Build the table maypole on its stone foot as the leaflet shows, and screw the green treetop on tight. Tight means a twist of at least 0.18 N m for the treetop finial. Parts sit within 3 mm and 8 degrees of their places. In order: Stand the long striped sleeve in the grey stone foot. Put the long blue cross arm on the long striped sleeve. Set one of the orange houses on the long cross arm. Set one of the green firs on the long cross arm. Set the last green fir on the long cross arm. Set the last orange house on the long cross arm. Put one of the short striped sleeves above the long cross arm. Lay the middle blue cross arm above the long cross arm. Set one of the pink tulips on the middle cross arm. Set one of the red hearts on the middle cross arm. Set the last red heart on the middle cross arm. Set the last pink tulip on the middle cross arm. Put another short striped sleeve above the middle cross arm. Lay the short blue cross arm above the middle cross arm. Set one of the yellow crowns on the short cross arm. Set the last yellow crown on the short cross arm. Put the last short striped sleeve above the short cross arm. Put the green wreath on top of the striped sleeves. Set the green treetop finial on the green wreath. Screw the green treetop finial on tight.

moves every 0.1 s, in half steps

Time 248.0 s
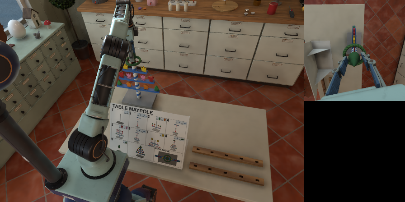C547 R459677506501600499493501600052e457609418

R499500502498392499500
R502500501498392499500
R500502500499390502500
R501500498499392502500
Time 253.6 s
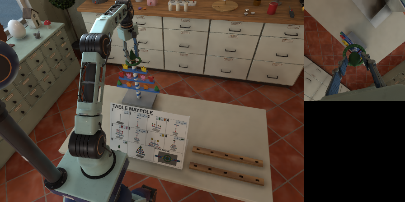C547 R459677506501600499427500431052e441606420

R500500500499390502500e525504496
R500500500499390502500
R500500500500390500500
R500500500500390500500
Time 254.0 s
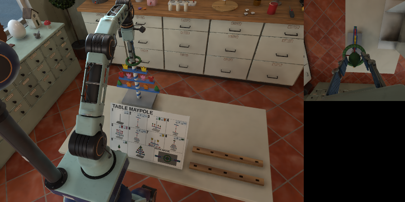C547 R459677506501600499513499401052e445606419

R500498500499392502500
R500500500499394502500
R502502501500392500500
R500500500500392500500
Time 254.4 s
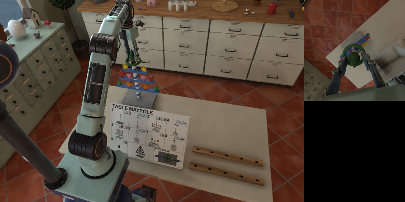C547 R459677506500600499575499434052e448607419

R500500500500394500500
R500500500500390500500
R500500500498392499500
R498500499497390501500
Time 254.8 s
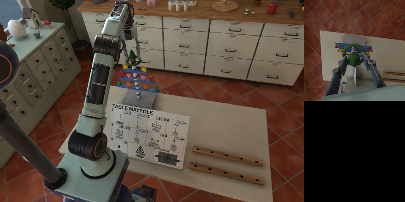C547 R459677506501600499598499519052e451607419

R500500500499390502500
R500500500500390500500e522506499
R500500500500392500500
R500500500499390502500
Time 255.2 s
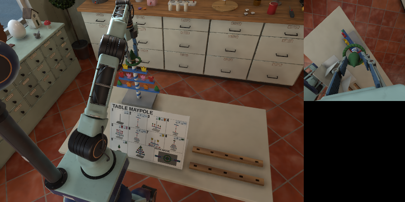C547 R459677506500600499552501585052e455609418

R500500500499390502500
R500500500500392500500
R500500500500392500500
R500500500500392500500
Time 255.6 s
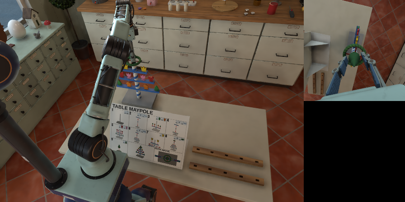C547 R459677506500600499473501596052e459610418

R500500500500392500500
R500500500500392500500
R500500500500392500500e520512502
R500500500500400500500
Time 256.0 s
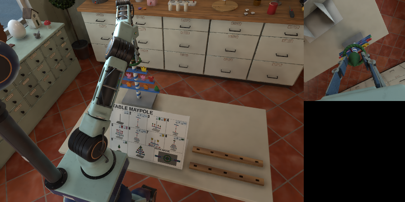C547 R459677506500600499411500547052e462612418

R500500500500436500500
hold
hold
R500500500500500500460
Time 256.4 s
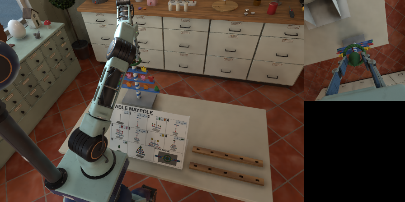C547 R459677506500600499404500529052e463613418

R500500500500500500460
R500500500500500500460
R500500500500500500460
R500500500500508500500
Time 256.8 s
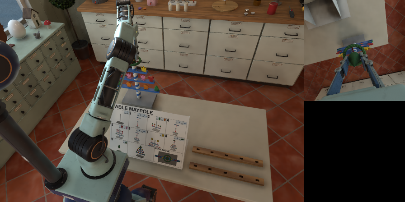C547 R459677506500600500404500529040e463613418

R500500500500546500500
R500502500500586500500
R500502500500606500500
R500502500500610500500
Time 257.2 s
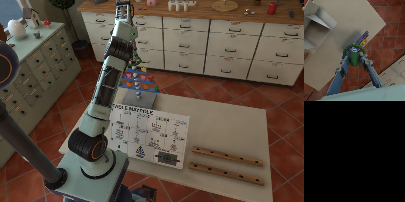C547 R459677506500600499441501581040e461611418

R500502500500608500500
R500502500500608500500
R500502500501608498500e488492500
R500502500501610498500
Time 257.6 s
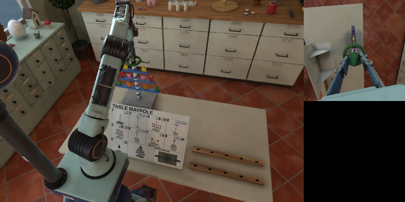C547 R459677506501600499519501598040e458610418

R499502502500608500500
R501502503501608498500
R501502503501610498500
R501502503501610498500
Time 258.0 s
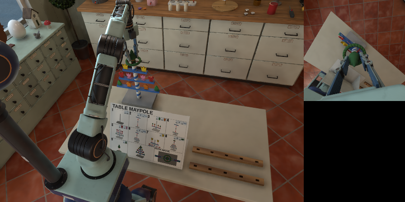C547 R459677505500600498585501553040e454608419

R501502503501608498500
R501502503501610498500
R501502503501610498500
R501502503501608498500
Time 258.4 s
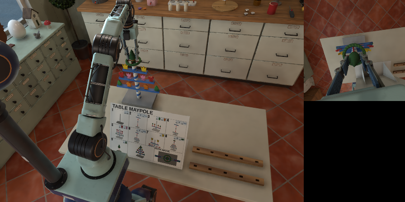C547 R459677505499600498596500474040e450607419

R501502503502610497500
R501502503499608497500e487498499
R502502501499608497500
R503502502499608497500
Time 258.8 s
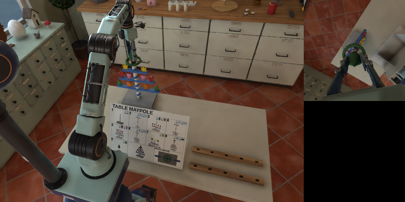C547 R459677505499600499546499411040e447606419

R503502502499608497500
R502502501499608497500
R502502501499610497500
R502502501499610497500
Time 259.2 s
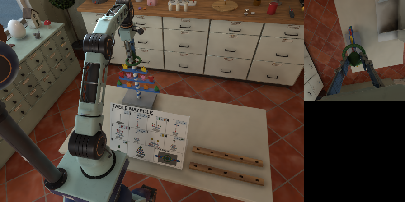C547 R459677506500600499467499406040e443606420

R502502501501612498500
R502502501501610498500
R503502499501606498500
R503502499501600498500
